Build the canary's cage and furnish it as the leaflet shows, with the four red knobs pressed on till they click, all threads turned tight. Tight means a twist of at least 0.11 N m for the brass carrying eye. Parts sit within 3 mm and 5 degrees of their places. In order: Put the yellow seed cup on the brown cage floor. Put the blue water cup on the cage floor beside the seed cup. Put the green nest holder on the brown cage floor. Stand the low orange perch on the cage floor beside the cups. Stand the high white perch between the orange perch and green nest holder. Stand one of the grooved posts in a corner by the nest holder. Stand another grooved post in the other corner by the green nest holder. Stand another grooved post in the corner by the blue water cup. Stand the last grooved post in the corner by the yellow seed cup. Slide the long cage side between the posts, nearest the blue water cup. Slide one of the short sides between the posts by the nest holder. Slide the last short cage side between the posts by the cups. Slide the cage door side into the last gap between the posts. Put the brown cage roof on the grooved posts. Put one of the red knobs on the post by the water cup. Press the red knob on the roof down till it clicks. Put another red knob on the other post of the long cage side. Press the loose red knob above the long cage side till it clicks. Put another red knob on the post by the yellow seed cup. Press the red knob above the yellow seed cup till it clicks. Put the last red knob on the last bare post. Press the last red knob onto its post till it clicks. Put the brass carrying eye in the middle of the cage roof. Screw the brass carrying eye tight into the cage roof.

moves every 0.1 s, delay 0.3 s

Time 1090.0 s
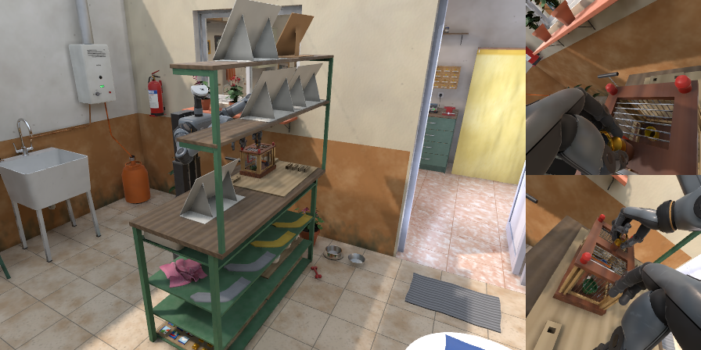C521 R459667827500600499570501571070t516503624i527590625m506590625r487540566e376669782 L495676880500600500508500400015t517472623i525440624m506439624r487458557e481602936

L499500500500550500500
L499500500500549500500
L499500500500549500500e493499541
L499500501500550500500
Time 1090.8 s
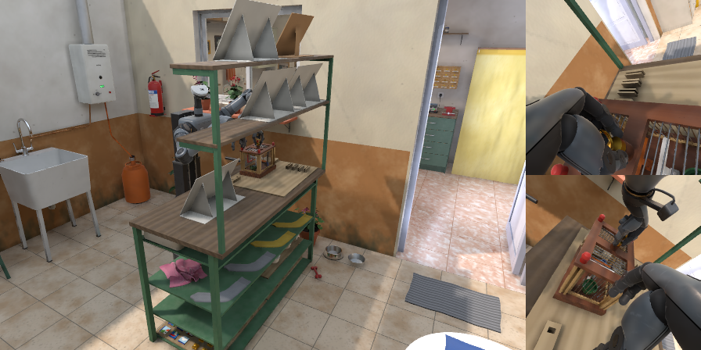C521 R459667827500600500570501571070t516503624i527590625m506590625r487540566e376669782 L495676880500600501401500486015t517471623i525440624m506439624r486457556e475601964

L498500500499546501500
L499500501499538500500
L500500501499529500500t500485496i499507498m500508497
L500499500499517501500t500494499i500503499m500503499
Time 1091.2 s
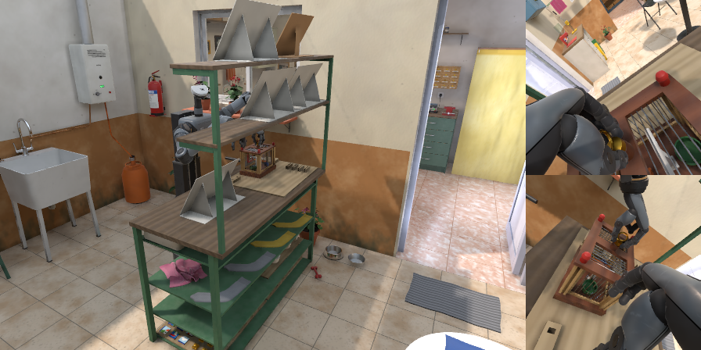C521 R459667827500600499570501571070t516503624i527590625m506590625r487540566e376669782 L494676880500600501423499564015t517471623i525440624m506439624r486457556e470611983

L500499500499505501500t500501500i500499500m500499500
L500499500499496501500t500501500i500499500m500499500
L500499500500490500500t500501500i500498500m500498500
L499499500500479500500t500502500i500498500m500498500
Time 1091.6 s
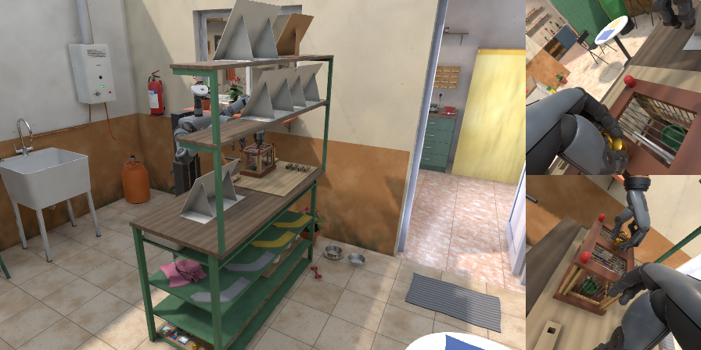C521 R459667827500600499570501571070t516503624i527590625m506590625r487540566e376669782 L494676880500600500444500583017t517472624i525440624m506439624r486457556e469614987

L500500500500467500500t500505500i501494500m500494500r500500501e506483482
L500500500500457500500t500507500i501490500m500491500r500501505
L500499499500450500500t500504500i501490500m500493500
L501499499500447500500t500501500i500495500r500501505e514473447
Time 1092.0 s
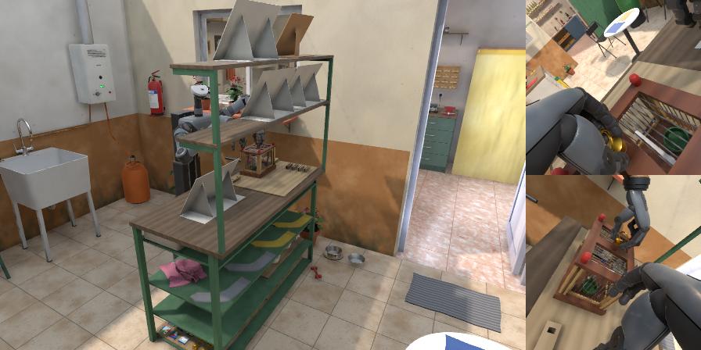C521 R459667827500600499570501571070t516503624i528590625m506590625r487540566e376669782 L494676880499600500426500567022t517474624i525437625m506435625r486457556e470610983

L501500499501446500500i500499500r500501505
L501500500501447500500r500501505
L500500500501447500500r500501504e507491447
L500500500501446500500
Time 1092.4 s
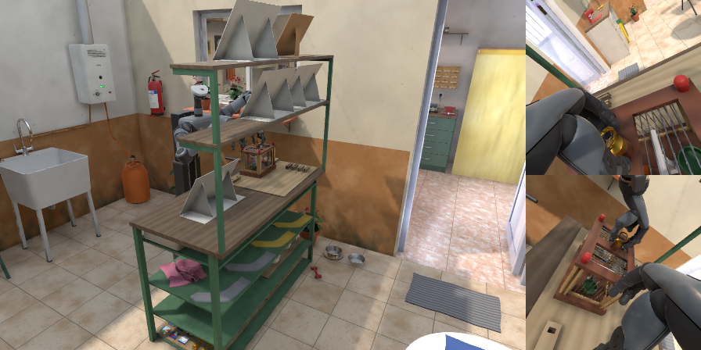C521 R459667827500600499570501571070t516503624i528590625m506590625r487540566e376669782 L495676880499600499401499487035t517479624i526427625m506428625r487459563e475600962

L500501501501448500500t500498500i500502500m500503500
L500501501501456500500t500495500i500504500m500505500
L500501500501468500500i500504500m500505500
L500501501500483500500t500495500i500505500m500505500e501501491
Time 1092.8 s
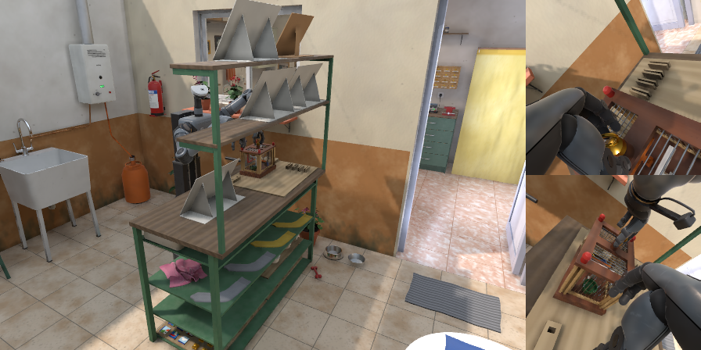C521 R459667827500600499570501571070t516503624i527590625m506590625r487540566e376669782 L495676880500600499433500426035t517479624i526428625m506428625r487460566e478599943

Lt500496500i500505500m500505500
Lt499496500i500505500m500505500
L499500500500500501500t499499500i500505500m500506500
Lt499501500i500505500m500501500
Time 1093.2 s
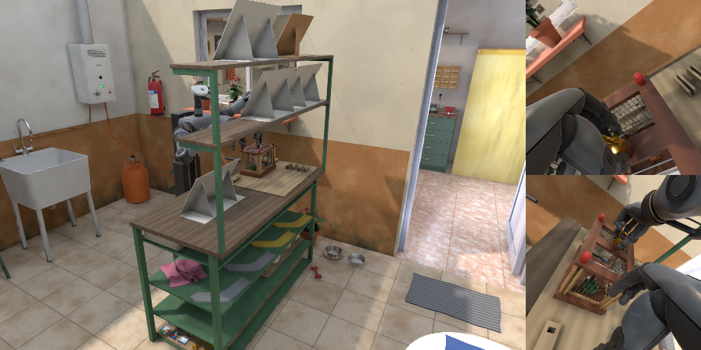C521 R460667827500600499570501571070t516503624i528590625m506590625r487540566e376669782 L495676880501600500468501405024t517473624i525433625m506434625r487460567e479600938

Li500505500
Lt500495499i500501500m500503499
Lt501486497i500503499m500507498r500500498
L499500500500501500500t501484496i500504498m500508497r500500497
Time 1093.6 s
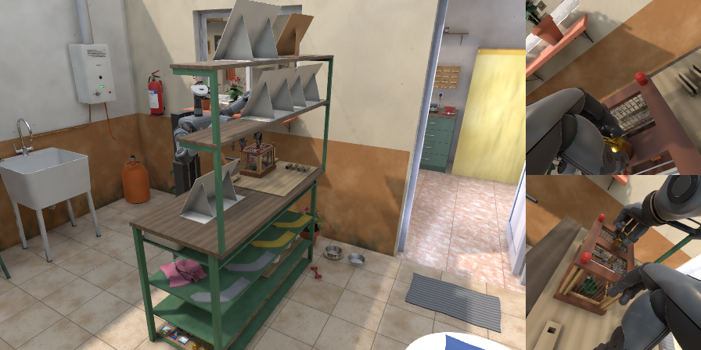C521 R459667827500600499570501571070t516503624i528590625m506590625r487540566e376669782 L495676880500600500468500405019t517474624i525438625m506437625r487460567e479600938

L499500500500506500500t501484495i499507497
L499500499500513500500t501485496m500508497r500500497
L499500499500524500500r500500497
L499500500500534500500
